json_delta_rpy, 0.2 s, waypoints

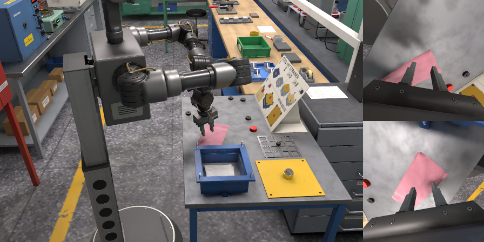R 426 -41 931, 17 11 -98, -96 -19 -18, 38. L 474 111 934, 21 -6 -98, 96 22 19, 38. Base. Camera -44 -1238 1814, 23 81 -54, 96 -29 -3

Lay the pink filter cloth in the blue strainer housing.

{"right": {"position": {"x": 48.5, "y": 7.0, "z": 2.9}, "rotation": {"roll": 1.8, "pitch": 5.5, "yaw": 21.6}}, "left": {"position": {"x": -11.5, "y": -35.7, "z": 0.0}, "rotation": {"roll": -3.2, "pitch": 4.8, "yaw": 20.9}, "grip": 0.37}, "base": {"forward": -0.1, "left": 0.0, "turn_left": 0.0}}
